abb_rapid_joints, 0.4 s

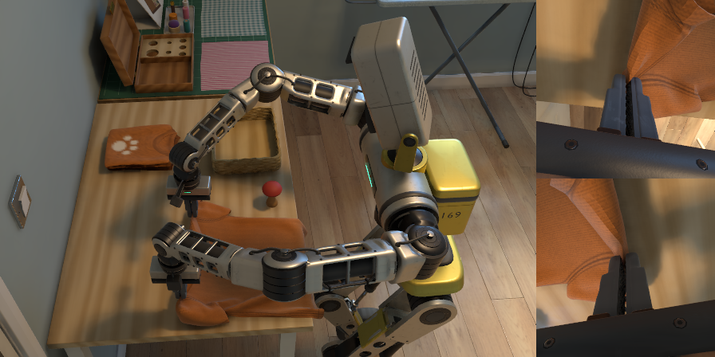R joints 103 19 -121 68 -68 71 -42, 547 -128 68, 0 0 -100, 100 -9 0, 4. L joints 99 16 -117 59 -69 74 -57, 570 130 69, 0 0 -100, -100 9 0, 3. Torso joints 377. Base. Camera 416 918 1271, -5 -69 -72, -100 7 0
T_ROB_R: MoveAbsJ [102.9,18.7,-120.7,68.5,-67.6,70.7,-42.3], vmax, fine, tool0;
T_ROB_R: g_MoveTo 3.6;
T_ROB_L: MoveAbsJ [99.3,15.9,-117.2,58.8,-68.7,74.5,-57.3], vmax, fine, tool0;
T_ROB_L: g_MoveTo 3.2;
Set_torso [377.0];
Set_base [0.0,0.0,0.0];

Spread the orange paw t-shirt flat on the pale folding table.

T_ROB_R: MoveAbsJ [98.2,15.6,-120.4,59.7,-67.9,70.2,-46.8], vmax, fine, tool0;
T_ROB_R: g_MoveTo 0.0;
T_ROB_L: MoveAbsJ [94.3,11.0,-116.7,47.5,-68.8,74.3,-62.7], vmax, fine, tool0;
T_ROB_L: g_MoveTo 0.0;
Set_base [-0.1,0.0,0.0];
